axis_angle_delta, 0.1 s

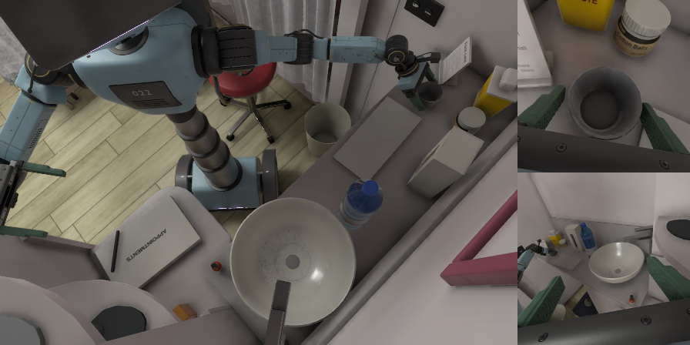R 406 -112 549, 12 94 -30, 99 -13 1, 110. L -35 818 91, 35 61 -71, 86 -50 0, 98. Camera 574 364 1134, -33 -11 -94, 2 99 -12

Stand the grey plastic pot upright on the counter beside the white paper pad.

right position: 0.0 0.0 0.0
left position: 0.0 0.0 0.0; rotation: -0.72 0.67 0.20 0.1
